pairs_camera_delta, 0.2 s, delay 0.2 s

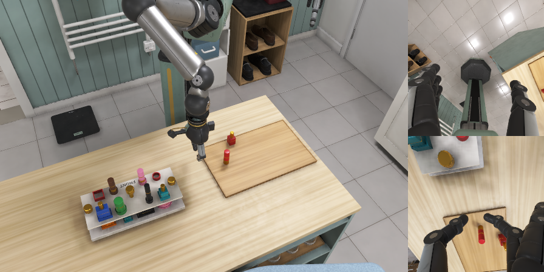R -23 56 1280, -1 67 75, -32 -71 63, 28, tips 0 -24 145, 23 103 129, 0 22 146, -23 98 133. L 454 -509 1536, -1 66 75, -24 73 -64, 126, tips 0 76 145, 23 -74 147, 0 -74 147, -23 -74 147. Base. Camera 1122, 0 -66 -75

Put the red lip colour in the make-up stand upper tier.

R: position x=+87 y=-19 z=+34 rotation rx=+0.0 ry=-1.3 rz=-1.8 thumb thumb_x=+0 thumb_y=+1 thumb_z=+0 index index_x=+0 index_y=+0 index_z=+0 middle middle_x=+0 middle_y=+0 middle_z=+0 ring ring_x=+0 ring_y=+7 ring_z=-6 | L: position x=+0 y=+0 z=+0 | base forward=+0 left=+0 turn_left=+0.0
